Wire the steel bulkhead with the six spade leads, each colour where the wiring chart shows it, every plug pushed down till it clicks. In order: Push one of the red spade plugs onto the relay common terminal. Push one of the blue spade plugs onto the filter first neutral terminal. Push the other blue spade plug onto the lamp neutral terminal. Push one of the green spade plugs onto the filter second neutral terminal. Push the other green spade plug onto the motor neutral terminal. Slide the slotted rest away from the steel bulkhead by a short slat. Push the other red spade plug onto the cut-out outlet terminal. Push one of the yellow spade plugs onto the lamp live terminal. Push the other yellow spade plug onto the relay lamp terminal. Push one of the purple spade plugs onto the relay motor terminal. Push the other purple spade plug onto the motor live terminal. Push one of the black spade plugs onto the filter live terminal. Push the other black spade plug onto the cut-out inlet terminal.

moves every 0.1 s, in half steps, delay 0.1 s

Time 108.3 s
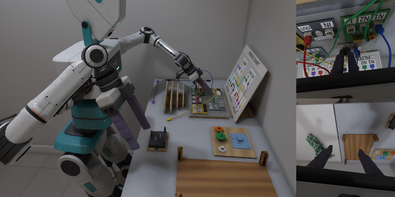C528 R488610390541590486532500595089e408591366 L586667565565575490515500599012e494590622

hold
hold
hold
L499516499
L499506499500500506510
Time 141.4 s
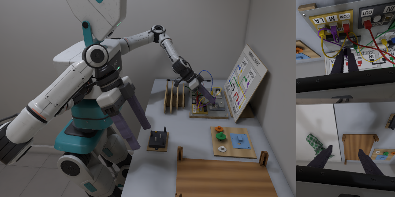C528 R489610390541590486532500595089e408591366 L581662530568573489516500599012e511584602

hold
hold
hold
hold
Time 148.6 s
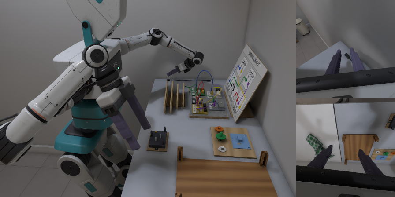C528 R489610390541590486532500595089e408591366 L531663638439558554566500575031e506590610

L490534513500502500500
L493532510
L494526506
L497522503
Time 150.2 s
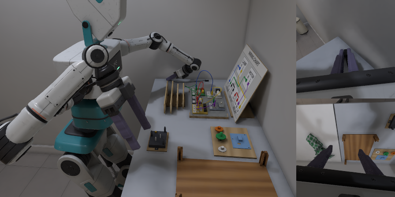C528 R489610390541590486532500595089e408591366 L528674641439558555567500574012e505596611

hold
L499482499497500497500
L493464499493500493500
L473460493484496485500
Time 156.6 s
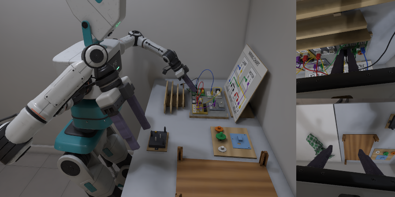C528 R488610390541590486532500595089e408591366 L565667574558581490516500599012e474596633

L499526501
hold
hold
L499514501
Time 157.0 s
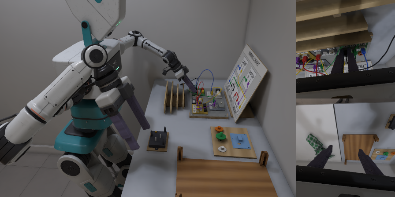C528 R488610389541590486532500595089e408591366 L565667574559580490516500599012e474596633

L497504500502500507510
L497502500501500504507
hold
hold
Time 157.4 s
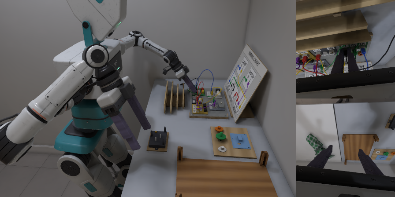C528 R489610390541590486532500595089e408591366 L565667574557581491516500599014e475596633

L499498501
L490482502500500500495
L479464505500500503491
L471454510502502510500
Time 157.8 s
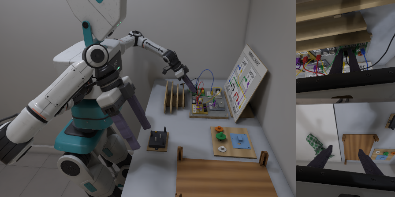C528 R489610390541590486532500595089e408591366 L563665574557582491516500599011e472595634

L468452516505504518513
L472460529506506528500
L477468541506510534520
L480476553508512535500
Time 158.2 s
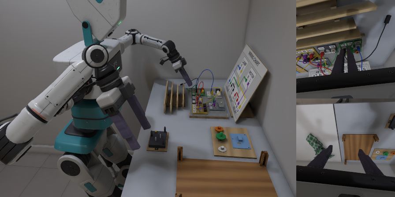C528 R489610390541590486532500595089e408591366 L556655579543590492519500598013e471594634

L483480561511510535512
L486486567511510535500
L489494570511510535506
L493502571512508534500
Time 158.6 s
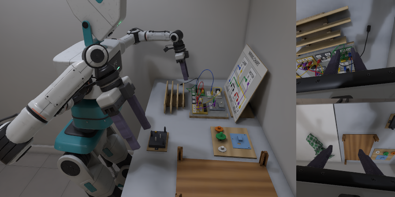C528 R489610390541590486532500595089e408591366 L552651593517598495528500596042e477593632

Re501500499 L497506569513510532503e546492478
L501512565515510534500
L504516559515510534500
L505526552516510532500
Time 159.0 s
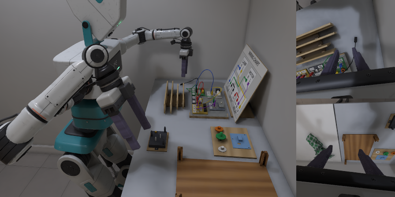C528 R489610390541590486532500595089e408591366 L551653608490600503535501594045e488592626

L508530544518510531500
L508536532518510531500
L506538520516508527500
L504524510512504514500
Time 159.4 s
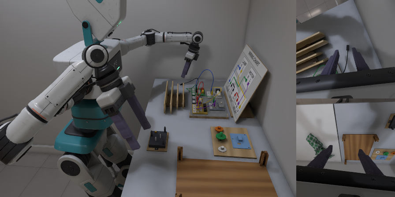C528 R489610390541590486532500595089e408591366 L553659616467593514542501591045e502595615

L501508504507502504500
hold
hold
L496516504500506503479
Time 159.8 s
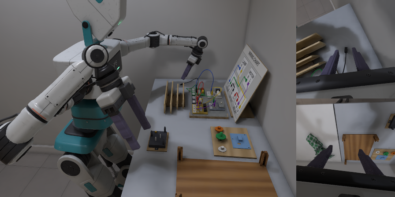C528 R489610390541590486532500595089e408591366 L553661617463591518543499590045e503595613

L490530507503512506500
L489536506506516508500
L490534504506516508500
L494528503503510506500
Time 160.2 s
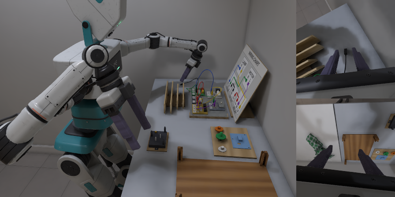C528 R489610390541590486532500595089e408591366 L551667618461589524552500586040e504598612

L496524504500506503500
L497518503500502500500
L499514501
L500508500
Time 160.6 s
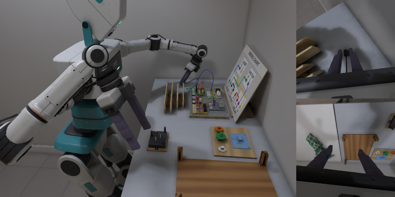C528 R489610390541590486532500595089e408591366 L550672618460588526555500584024e504600612

hold
hold
L500500500500500500476
hold
hold
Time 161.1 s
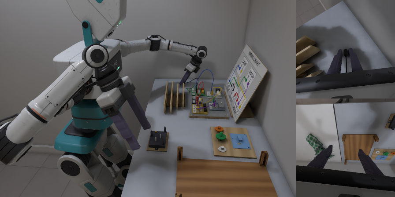C528 R489610390541590486532500595089e408591366 L550673618460588526555500584024e504600612

hold
hold
hold
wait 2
L501478499497500497500
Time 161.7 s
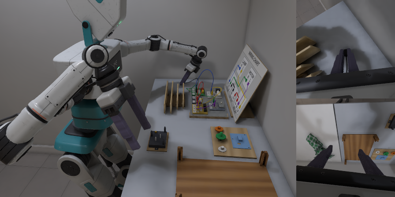C528 R489610390541590486532500595089e408591366 L550673618460588526555500584012e504600612

L501456496494498492500
L497442486490494482500e463470542
L495438473484490476500e449468551
L495442462480488472500
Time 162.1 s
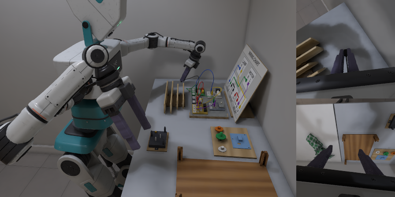C528 R489610390541590486532500595089e408591366 L550663616469593521552499585012e496594620

L496450452481488471500
L495460445481488471500
L495466442481486471500
L496474438482484469500
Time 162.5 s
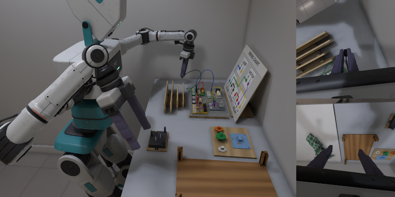C528 R489610390541590486532500595089e408591366 L549653605490599506544499590012e484592628

L497480434485486469500
L499486432485486469500
L501490429485484469500
L504496424487484468500
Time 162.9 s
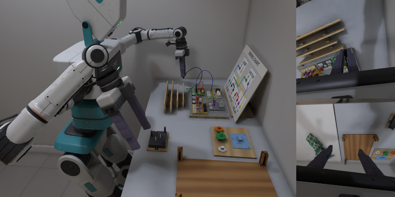C528 R489610390541590486532500595089e408591366 L549649591515599496533499594012e475593633

L510500421488484469500
L515506418489484468500
L524516417489486468500
L535530426491488469500
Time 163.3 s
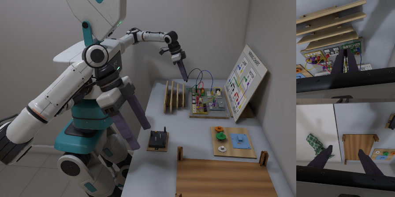C528 R489610390541590486532500595089e408591366 L552649573540591492521499598012e475594633

L545540438494492472500
L540544461495496479500
L529544484497498489500e518504493
L520538497e511502494
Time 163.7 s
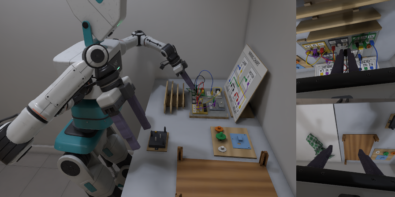C528 R489610390541590486532500595089e408591366 L560658562556583491515500599012e482596630

L514528500500500497500
L506518500
L501506501
hold
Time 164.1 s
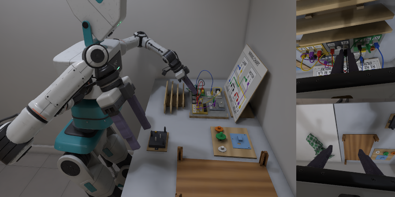C528 R489610390541590486532500595089e408591366 L563663561557582491515500599012e483597629

hold
L500506503
L500512503
L499514501
L500512500
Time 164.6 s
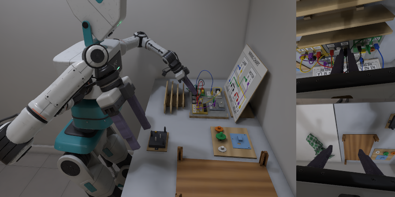C528 R489610390541590486532500595089e408591366 L563665562557582491515500599012e483598629

L499514501
L499516501
L499520501
L499524501
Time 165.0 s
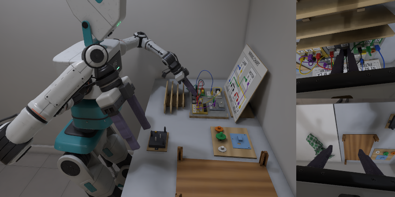C528 R489610390541590486532500595089e408591366 L563666562558581491515500599012e483598629

L499528501
L499532501
hold
hold
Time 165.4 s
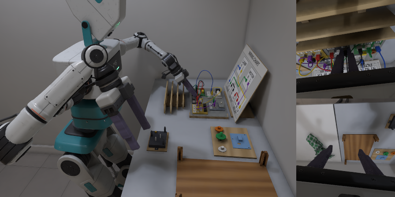C528 R488610390541590486532500595089e408591366 L563667562560580491515500599012e483598629

hold
L499514501
L499506501502500507510
L499502501500500506507
hold
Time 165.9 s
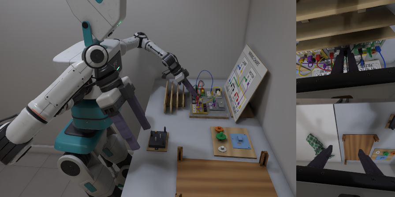C528 R489610390541590486532500595089e408591366 L563667562558581491515500599013e483598629

hold
L499498499
L490486502
L479470505
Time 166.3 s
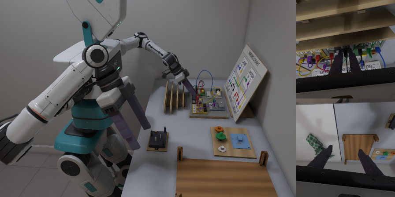C528 R489610390541590486532500595089e408591366 L562667562557582491515500599019e482598629

L466452506501500501500
L455442507503500506528
L445436508502500513500
L437436511502500518540
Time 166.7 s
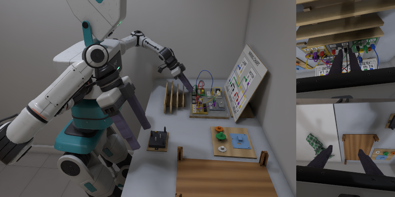C528 R489610390541590486532500595089e408591366 L554656563555583492515500599020e476595632

L435438513503500520537
L438442510503500517519
L446452510502500513500
L456464508503500508500
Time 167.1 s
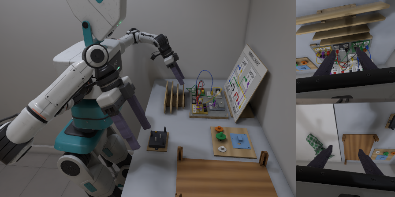C528 R489610390541590486532500595089e408591366 L540642565544589493515500599070e472592634

L476482505501500504500
L492496500
L500500500
hold
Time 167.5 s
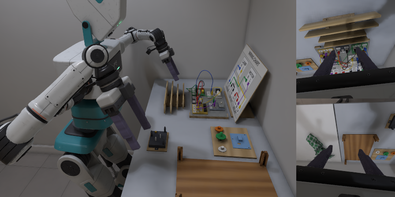C528 R489610390541590486532500595089e408591366 L536639566542590493515500599070e471592634

L500500500
hold
hold
hold
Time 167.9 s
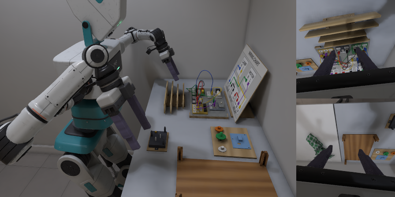C528 R489610390541590486532500595089e408591366 L536639566542591493515500599070e471592634

hold
hold
hold
hold
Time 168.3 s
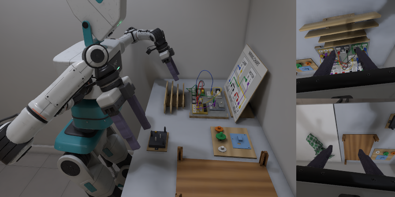C528 R489610390541590486532500595089e408591366 L536639566542591493515500599070e471592634

done
